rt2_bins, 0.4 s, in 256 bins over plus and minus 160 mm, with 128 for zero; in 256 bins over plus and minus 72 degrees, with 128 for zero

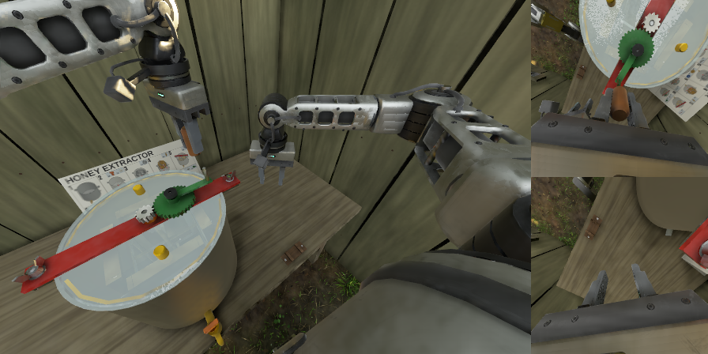R 434 -230 297, 0 0 -100, 55 83 0, 43. L 468 -52 458, -1 1 -100, 91 42 -1, 25. Base. Head -28 44. Camera 112 -39 669, 64 -34 -69, -47 -88 0

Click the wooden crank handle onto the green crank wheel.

0 128 128 128 128 128 128 154 129 122 120 128 128 128 255 128 128 128 128 128
